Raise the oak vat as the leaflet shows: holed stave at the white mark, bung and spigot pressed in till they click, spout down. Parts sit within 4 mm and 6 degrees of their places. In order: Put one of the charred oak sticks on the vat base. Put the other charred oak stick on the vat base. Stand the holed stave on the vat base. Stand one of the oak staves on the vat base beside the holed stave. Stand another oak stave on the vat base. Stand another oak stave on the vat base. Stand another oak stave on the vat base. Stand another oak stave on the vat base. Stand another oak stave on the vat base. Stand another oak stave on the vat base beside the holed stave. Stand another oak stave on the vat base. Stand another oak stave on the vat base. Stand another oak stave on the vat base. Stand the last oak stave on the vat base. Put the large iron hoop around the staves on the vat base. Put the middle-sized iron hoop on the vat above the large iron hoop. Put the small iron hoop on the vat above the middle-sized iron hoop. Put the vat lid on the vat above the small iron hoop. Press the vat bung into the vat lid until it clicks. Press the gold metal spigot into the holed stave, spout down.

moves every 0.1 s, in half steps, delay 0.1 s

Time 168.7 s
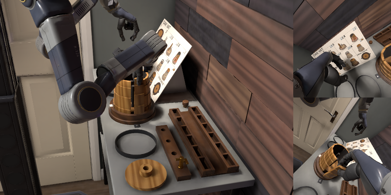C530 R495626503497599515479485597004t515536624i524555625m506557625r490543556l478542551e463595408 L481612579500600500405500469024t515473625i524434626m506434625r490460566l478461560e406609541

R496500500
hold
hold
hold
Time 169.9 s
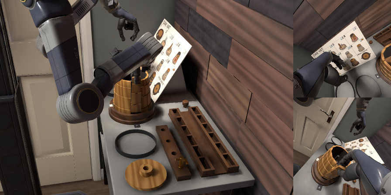C530 R493628508495598517486482597005t515536624i523555626m506557625r490543556l478542551e461598411 L481612579500600500405500469024t515473625i524434626m506434625r490460566l478461560e406609541

R498504496
R500504494
R499504492
R498504494497500499500e507494495
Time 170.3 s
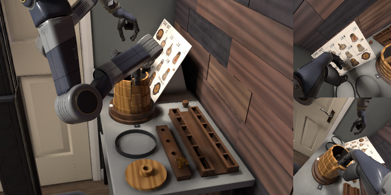C530 R493629507495598517485482597005t515536624i523555626m506557625r490543556l478542551e460598411 L481612579500600500405500469024t515473625i524434626m506434625r490460566l478461560e406609541

R494506511490500498500
R492506527483500496500
R494504522488500497500
R497500508
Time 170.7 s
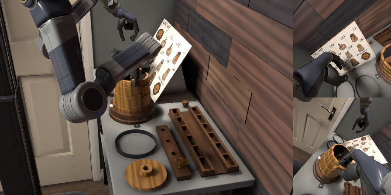C530 R492631509496599511485489598005t515536624i523555626m506557625r490543556l478542551e465597413 L481612578500600500405500469024t515473625i524434626m506434625r490460566l478461560e406609541

hold
hold
hold
hold
